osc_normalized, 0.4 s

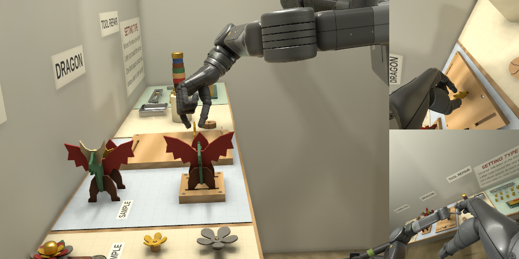R 293 -31 368, 9 89 -45, 99 -14 -9, 96, tips 15 -12 123, 21 106 124, 4 106 125, -13 107 122, -28 104 102. L 542 236 37, -9 45 -89, -98 -19 0, 6, tips 15 -31 125, 15 -61 125, 6 -44 74, -10 -40 66, -22 -39 60. Base. Camera 301 1262 325, 22 -94 -28, -98 -21 -6

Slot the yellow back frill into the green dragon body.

[0.000, 0.000, 0.000, 0.000, 0.000, 0.000, -1.00, 0.000, 0.000, 0.000, 0.000, 0.000, 0.000, 0.000, 0.000, 0.000, 0.000, 0.000, 0.000, 0.000, 0.000, 0.000, 0.004, 0.000, -0.014, 0.000, 0.000, 0.000, 0.87, 0.000, 0.000, 0.000, 0.000, 0.000, 0.000, 0.000, 0.000, 0.000, 0.000, 0.000, 0.000, 0.000, 0.000, 0.000, 0.000, 0.000, 0.000]
